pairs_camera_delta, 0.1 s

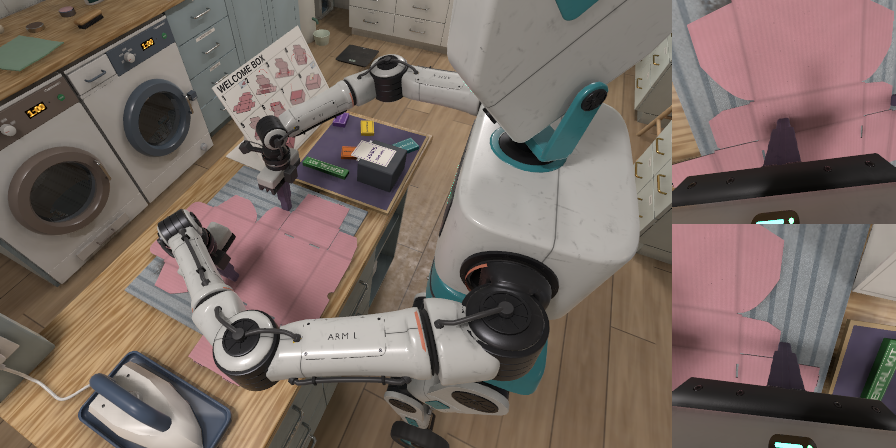R -142 -53 1030, 2 61 79, 45 -72 53, 0. L -258 127 889, 12 45 88, 44 -82 36, 0. Base. Camera 791, -2 -61 -79

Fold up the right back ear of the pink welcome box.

R: position x=-4 y=-1 z=-9 rotation rx=-0.4 ry=-0.2 rz=+0.0 | L: position x=+0 y=+3 z=+4 rotation rx=+0.1 ry=-0.1 rz=+0.0 grip=+1 | base forward=+0 left=+0 turn_left=+0.0
